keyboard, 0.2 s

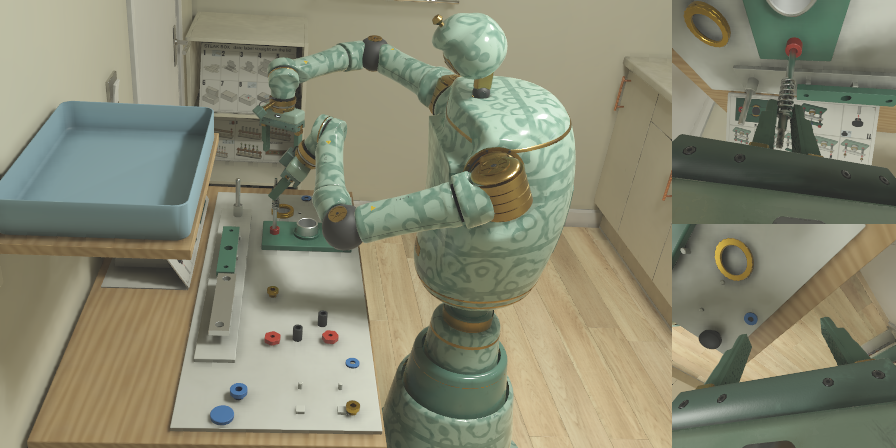R -91 821 1813, 1 100 1, -88 0 47, 84. L -89 824 1576, -56 82 12, -21 0 -98, 18. Base. Camera 964, 3 50 87, 100 -7 0

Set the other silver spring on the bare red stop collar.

L> f29 s1 x9
